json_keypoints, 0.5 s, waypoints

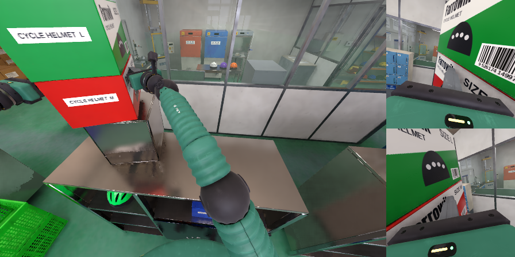R 683 258 1772, 75 66 0, 66 -75 1, 0. L 619 512 1771, 97 -25 0, -25 -97 -1, 0. Base. Head 0 41. Camera 120 6 1946, 75 0 -66, 0 -100 0
{"right": {"points": [592.9, 178.3, 1772.0, 676.4, 265.2, 1771.9, 689.6, 250.2, 1772.1]}, "left": {"points": [502.8, 542.1, 1771.1, 616.3, 502.0, 1771.3, 621.4, 521.3, 1771.5]}, "base": [0.0, 0.0, 0.000], "head": [0.001, 0.719]}

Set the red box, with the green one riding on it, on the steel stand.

{"right": {"points": [588.6, 186.2, 1774.0, 669.2, 275.7, 1774.9, 683.1, 260.8, 1775.0]}, "left": {"points": [506.6, 531.4, 1773.1, 618.7, 487.3, 1773.8, 624.4, 506.5, 1773.9]}, "base": [4.5, 21.5, -0.039]}
